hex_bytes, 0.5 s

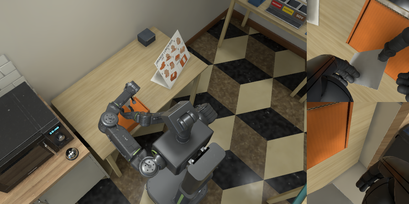R -206 1439 751, -30 23 93, -84 39 -37, 33, tips 13 19 104, 11 66 105, 2 64 105, -11 63 102, -23 65 92. L -236 1408 801, -77 62 -15, -42 -67 -61, 66, tips 12 0 104, 18 -79 105, 3 -79 105, -11 -79 102, -22 -77 91. Base. Camera 2437, -2 87 48, 100 2 0

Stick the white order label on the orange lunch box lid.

80A7DF8D680080080094F7F479A80F7F67F98048008008008008008008008008008008008008008008002DB800800800800800800800800800800800800800800800800800800
